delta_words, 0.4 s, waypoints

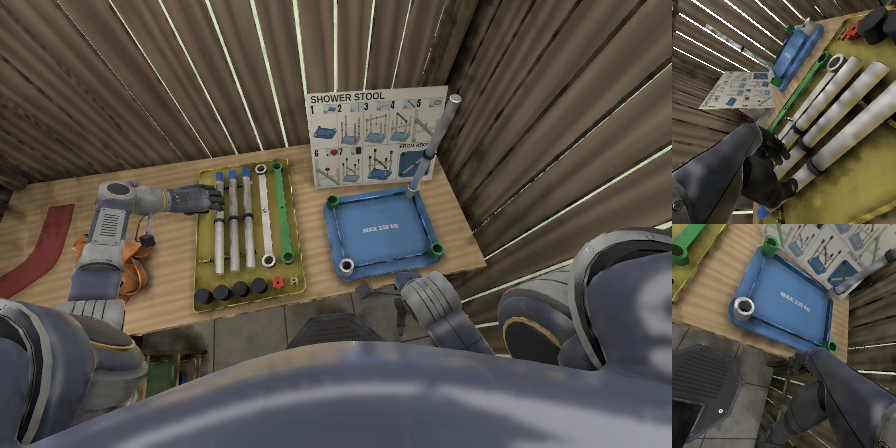R 154 639 91, 3 92 -40, 16 39 91, 96, tips 15 -12 123, 21 106 124, 4 106 125, -13 107 122, -28 104 102. L -380 690 386, 4 94 35, -97 11 -20, 28, tips 15 -26 124, 21 -68 125, 4 -68 125, -13 -69 121, -28 -71 109. Base. Head -6 64. Camera 1566, 0 90 44, 100 0 0

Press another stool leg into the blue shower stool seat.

R tipaway 0 L right 2 down 27 away 1 tipaway 0 open 1t500500500i500500500m500500500r500500500l500500500 E501499
